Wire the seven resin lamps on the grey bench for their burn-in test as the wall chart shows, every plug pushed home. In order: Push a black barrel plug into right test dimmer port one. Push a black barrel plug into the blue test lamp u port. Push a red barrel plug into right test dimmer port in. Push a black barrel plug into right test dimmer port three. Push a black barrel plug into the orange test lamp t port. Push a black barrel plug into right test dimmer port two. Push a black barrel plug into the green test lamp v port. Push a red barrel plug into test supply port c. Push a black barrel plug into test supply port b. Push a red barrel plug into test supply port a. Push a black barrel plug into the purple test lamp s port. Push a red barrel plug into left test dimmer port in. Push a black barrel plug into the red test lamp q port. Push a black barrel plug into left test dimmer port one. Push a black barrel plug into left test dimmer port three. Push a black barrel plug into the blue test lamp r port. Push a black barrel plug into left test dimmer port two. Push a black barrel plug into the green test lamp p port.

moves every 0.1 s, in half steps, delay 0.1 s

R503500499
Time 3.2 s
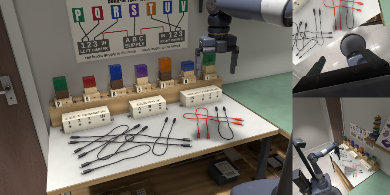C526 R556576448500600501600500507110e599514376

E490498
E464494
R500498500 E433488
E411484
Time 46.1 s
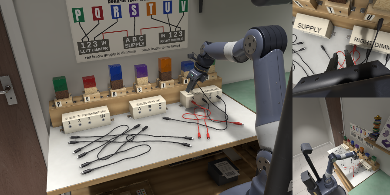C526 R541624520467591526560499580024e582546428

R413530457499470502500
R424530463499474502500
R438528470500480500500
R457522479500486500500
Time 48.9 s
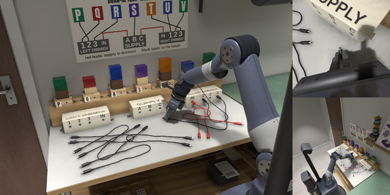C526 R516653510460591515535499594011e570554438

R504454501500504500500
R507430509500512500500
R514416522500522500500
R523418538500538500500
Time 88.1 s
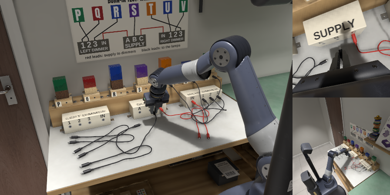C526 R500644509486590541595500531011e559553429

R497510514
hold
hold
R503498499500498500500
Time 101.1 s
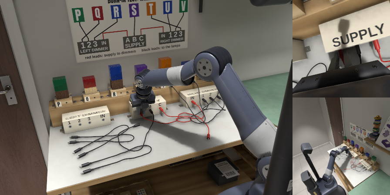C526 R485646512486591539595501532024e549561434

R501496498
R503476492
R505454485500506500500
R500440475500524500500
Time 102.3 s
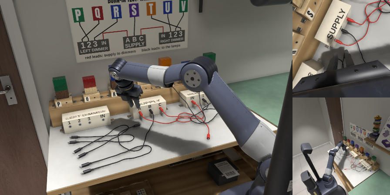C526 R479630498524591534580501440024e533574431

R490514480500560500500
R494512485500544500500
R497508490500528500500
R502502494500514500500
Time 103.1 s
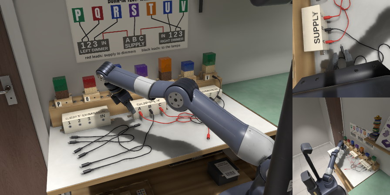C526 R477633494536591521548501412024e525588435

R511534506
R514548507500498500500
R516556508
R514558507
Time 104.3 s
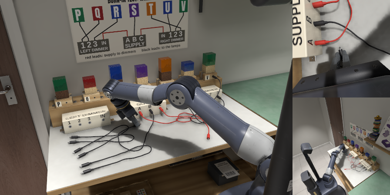C526 R480653497537591521549501413011e527587436

R503494499
R503478499
R504456501500496500500
R509436510500484500500
R515424518500472500500
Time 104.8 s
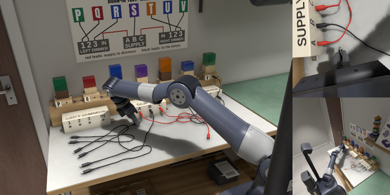C526 R480647497536591522551501414011e529583436

R521424526500458500500
R524430534500446500500
R528448541502440501500
R530468542502438501500
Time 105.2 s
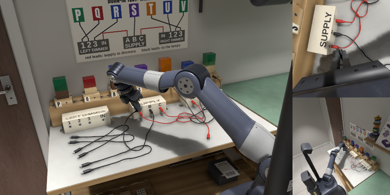C526 R485632504527591533577500436011e538570433

R530482542500438500500
R530490542500440500500
R529492544500438500500
R527488543500438500500
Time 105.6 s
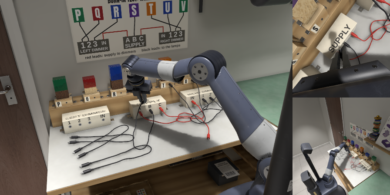C526 R491629513509590542598500478011e548561433

R529480546500440500500
R527474550500442500500
R517478555500454500500
R506486557500468500500
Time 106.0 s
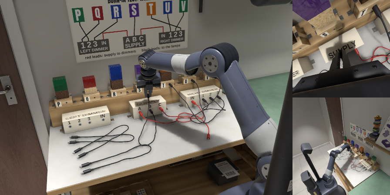C526 R496625524491590542598500522011e555559437

R498498544500484500500
R496502530
R497500516502498501500
hold
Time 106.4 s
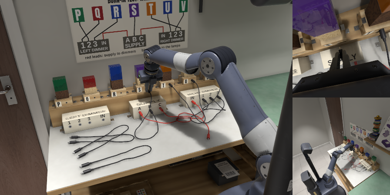C526 R495625533487590541595500532011e554564442

hold
hold
hold
R499498508
R498500518497502501500
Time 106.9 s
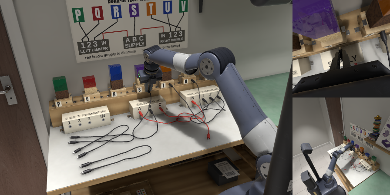C526 R495624533486590541595500532011e554565443

R497500522
R497498520
R497498520
R497498522504500501500
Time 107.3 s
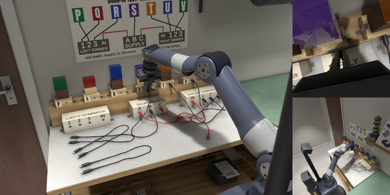C526 R494625537487591539595501532011e552570447

R495498520
hold
R501498504
R503498497
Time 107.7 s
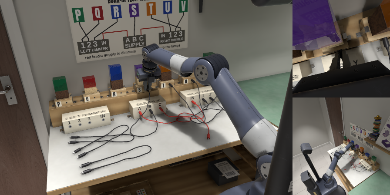C526 R494625538487591539595500532011e552571447

R504498495
hold
hold
R505496498500500500513
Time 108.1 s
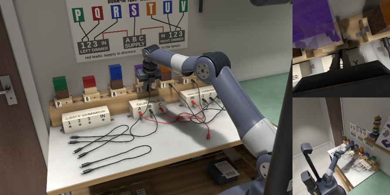C526 R494625538486590541595501532011e552569446

hold
hold
hold
R501496496
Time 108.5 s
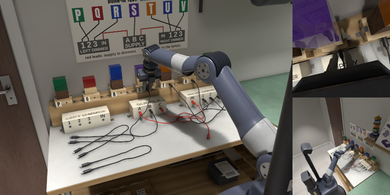C526 R494625538486590541595501532024e552569446

R506480487
R514462477500494500500
R529466464500476500500
R545482454500458500500
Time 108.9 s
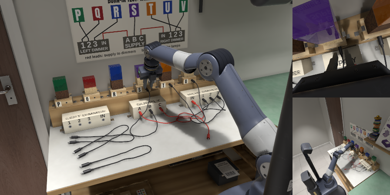C526 R497619533483590539592500539024e556562442

R561494445500444500500
R571500440500432500500
R573502436500428500500
R571500436498424499500
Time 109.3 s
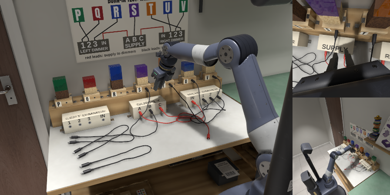C526 R511619521467590528564500577024e570550432

R566500436498424499500
R566500438498424499500
R561500439500424500500
R561500439500424500500
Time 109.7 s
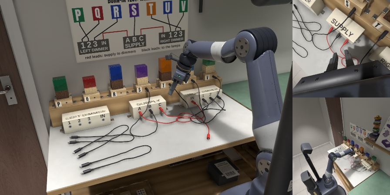C526 R525620507457590506513499599024e579546428

R564500437498424499500
R564500437498424499500
R562504437500424500500
R562508437501422498500
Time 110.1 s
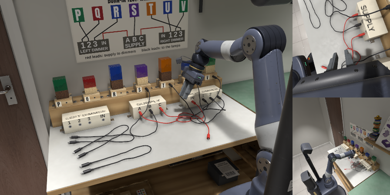C526 R538620494460590483458499591024e584545426

R560510436499424497500
R560512436499424497500
R556516437500426500500
R553518438500428500500
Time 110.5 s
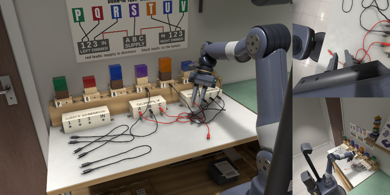C526 R550623480476591466416498555024e585544424

R546518446499436497500
R535514459499450497500
R525512471501464498500
R517506481500478500500
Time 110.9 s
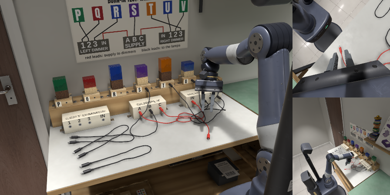C526 R558627471491591459402499519024e585542420

hold
R503500497
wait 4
R500502500
hold
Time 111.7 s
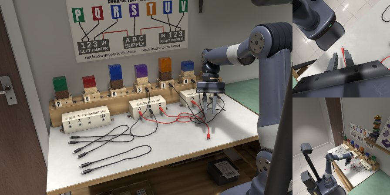C526 R559627470493591458401499515024e585542420

R500500500
hold
hold
R501522496500502500500
R501546492503506499500
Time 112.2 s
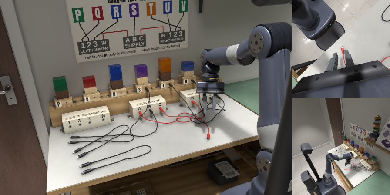C526 R559628470493591459401499515024e585542421

R501564490503512499500
R500574487500514500500
R501578490500512500500
R503570492503508499500
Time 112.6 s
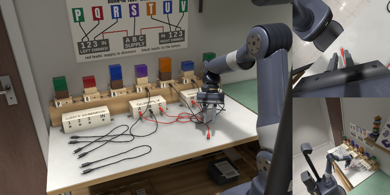C526 R559643468490591459403500524024e584544425

R502554494502506501500
R501538498502504501476
R500518500
hold
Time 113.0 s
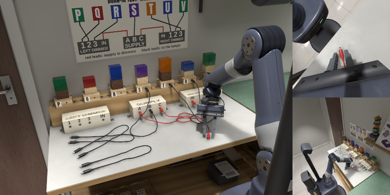C526 R559654467488591461404500527017e583546429

hold
R501494498
R499476497
R493458495500506500500
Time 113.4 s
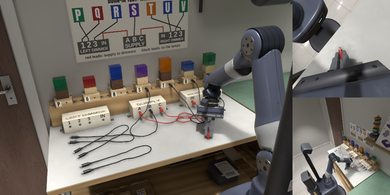C526 R559653467489591461404500527011e583545427

R472456490500524500500
R449466482499542502500
R432476477497556501500
R426484476499564502500
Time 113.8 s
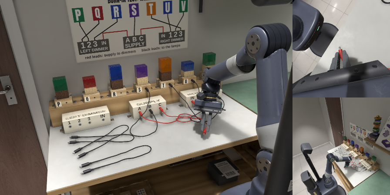C526 R550645464480591464412499548011e584542419

R425488478500566500500
R421486479499568502500
R418482486501566503500
R416478498501564503500
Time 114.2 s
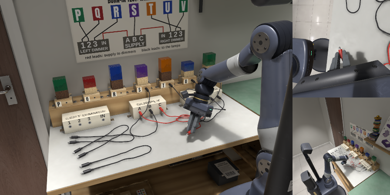C526 R533642460465591478446499584011e584540410

R408470510499564502500
R402464521499564502500
R402470527500562500500
R396476532502562501500
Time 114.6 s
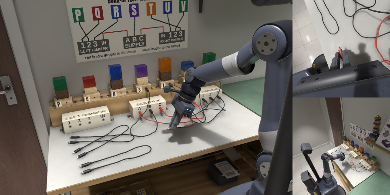C526 R513636463458591497491499600011e580540407

R396486532501560503500
R396494532501560503500
R396498532499560502500
R398500532500560500500
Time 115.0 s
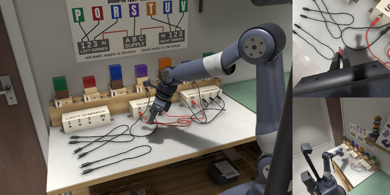C526 R490633469461591516535499594011e568543412

R400502533502558501500
R400506533502558501500
R402512532501556503500
R402518532501558503500
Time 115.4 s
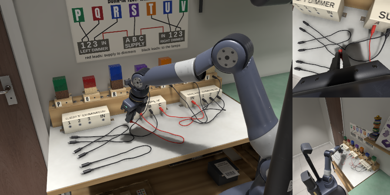C526 R468634476471591531571499570011e550553417

R406524533502554501500
R414528534502548501500
R431534540501536503500
R451536544501522503500
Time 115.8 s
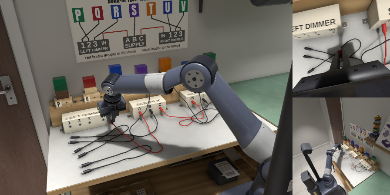C526 R448640483484590540592500539011e529572423

R475528542
R488520530500502500500
R495508513
hold
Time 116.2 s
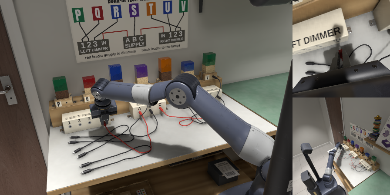C526 R442646491486590541595500532011e524583427

hold
hold
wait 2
R505496498
hold
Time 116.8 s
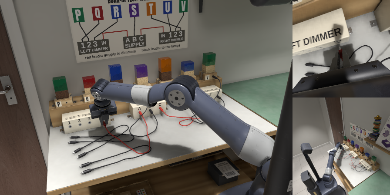C526 R442646491486590541595500533011e524582427

R503496499
hold
hold
R500498513499502502500
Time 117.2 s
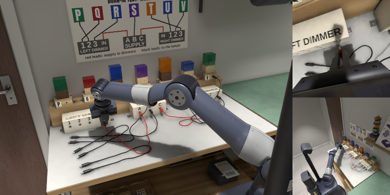C526 R443646491486590541595500533011e524582427

R498498525
R497498528
R494496523
R494496523
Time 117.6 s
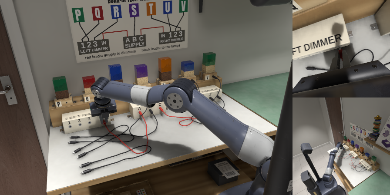C526 R441646496486591539595500532011e523588431

R493496525
hold
hold
R501496504
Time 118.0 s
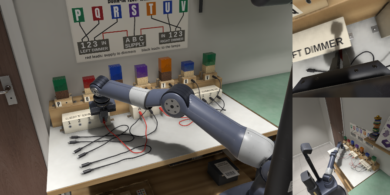C526 R441646497487591539595500532011e521592432

R503496497
hold
R505496498
hold
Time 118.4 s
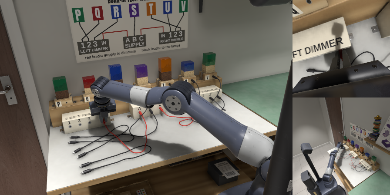C526 R441646497486590540595501532011e522589431

hold
R505496498500502500513
hold
hold
